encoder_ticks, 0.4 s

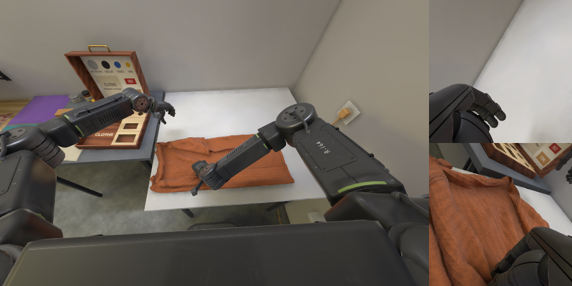R joints 75 11 -128 109 -164 60 -78, 372 55 804, 0 0 -100, 84 54 0, 0, tips 11 33 106, 16 44 106, 3 43 107, -10 38 102, -23 40 92. L joints 72 44 -87 79 76 -41 5, 624 195 921, 0 0 -100, -84 54 0, 45, tips 13 -11 105, 18 -68 105, 3 -68 105, -10 -68 102, -23 -69 92. Torso joints 778. Base. Head -3 56. Camera 125 -2 1436, 55 -3 -83, -5 -100 0
2904,2168,597,3286,179,2727,1161,0,11,33,106,16,44,106,3,43,107,-10,38,102,-23,40,92,2865,2546,1060,2948,2907,1578,2103,45,13,-11,105,18,-68,105,3,-68,105,-10,-68,102,-23,-69,92,778,0,0,2048,2014,2687

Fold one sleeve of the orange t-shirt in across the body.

2922,2191,640,3311,220,2719,1088,0,14,56,98,16,31,101,4,35,103,-10,39,102,-23,40,92,2864,2546,1060,2948,2907,1579,2103,45,13,-10,104,17,-68,105,3,-68,105,-10,-68,103,-23,-69,92,778,0,0,2048,2014,2687
